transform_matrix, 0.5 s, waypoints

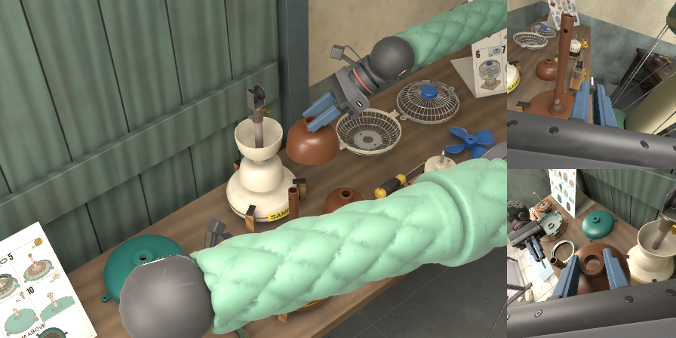R 595 302 402, 19 79 -58, 95 -30 -10, 34. L 436 485 262, 9 -96 -26, -99 -11 6, 9. Camera -432 891 1440, 65 -28 -70, -45 -89 -6
right matrix: 0.256 0.948 0.190 0.595 0.532 -0.303 0.791 0.302 0.807 -0.102 -0.581 0.402; gripper: 0.034
left matrix: 0.083 -0.993 0.089 0.436 -0.250 -0.107 -0.962 0.485 0.965 0.058 -0.257 0.262; gripper: 0.009

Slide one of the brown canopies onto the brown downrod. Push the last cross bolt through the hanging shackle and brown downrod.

right matrix: 0.234 0.972 0.004 0.515 0.548 -0.136 0.826 0.395 0.803 -0.191 -0.564 0.387; gripper: 0.000
left matrix: 0.004 -0.982 0.186 0.481 0.001 -0.186 -0.982 0.533 1.000 0.004 0.001 0.300; gripper: 0.000
